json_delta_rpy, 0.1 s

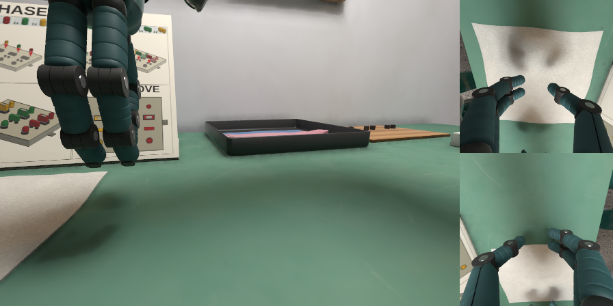R 376 23 69, -1 1 -100, -100 3 1, 36, tips 0 -27 146, 12 26 147, -12 26 147. L 377 229 69, -1 1 -100, 100 -3 -1, 36, tips 0 27 145, 12 -26 147, -12 -26 147. Base. Head -14 14. Camera 179 -23 102, 94 -24 -25, -25 -97 0

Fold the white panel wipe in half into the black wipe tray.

{"base": {"forward": -0.2, "left": 12.2, "turn_left": 0.0}}
